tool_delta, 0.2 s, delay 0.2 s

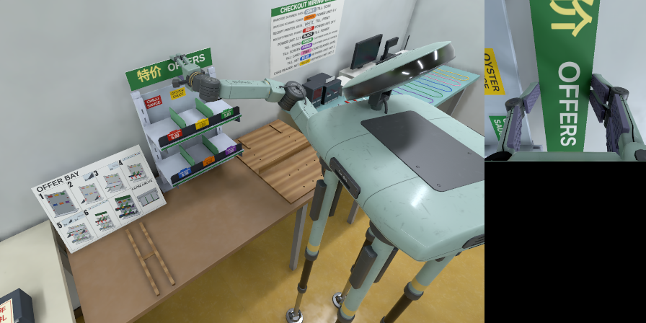R -277 434 1072, -58 0 81, 0 -100 0, 74. Base. Camera 983, -3 66 75, 100 5 0

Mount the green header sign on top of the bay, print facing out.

R498493499501501501490 B500500500
